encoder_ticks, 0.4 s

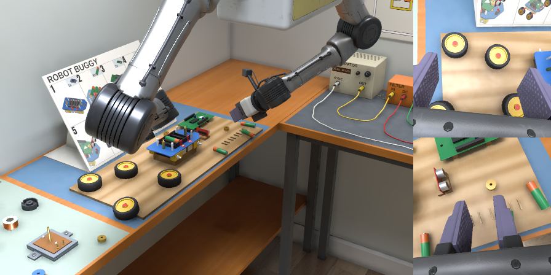R joints -16 40 -56 110 -49 -63 -82, 244 -222 941, 76 -14 -63, -19 -98 -1, 28. L joints -5 55 -58 125 -32 -51 -100, 311 224 1038, 78 -17 -61, -21 -98 0, 94. Torso joints 639. Base. Camera -602 1199 1672, 51 -74 -44, -83 -56 -1
1863,2499,1409,3301,1485,1329,1114,28,1996,2672,1383,3474,1680,1465,908,94,639,0,0,2048

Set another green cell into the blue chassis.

1838,2523,1422,3268,1457,1350,1182,28,1996,2671,1383,3473,1680,1464,908,94,639,0,0,2048
